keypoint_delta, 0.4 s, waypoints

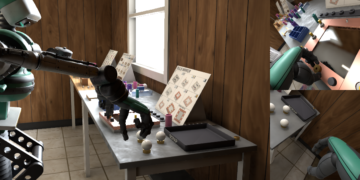R -3 309 875, 0 100 0, 89 0 45, 43, tips 15 18 124, 24 76 126, 6 76 125, -10 40 66, -21 39 60. L -135 407 1453, 0 100 0, -13 0 -99, 21, tips 15 -29 125, 24 -64 125, 6 -65 125, -10 -40 66, -21 -39 59. Base. Camera 1222, 0 19 98, 100 1 0

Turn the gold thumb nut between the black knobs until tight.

R500500500504500502496500498t500500500i500500500m500500500r500500499l500500500 L500501500500499518498499482t501488497i499506499m500506499r500500498l500500499
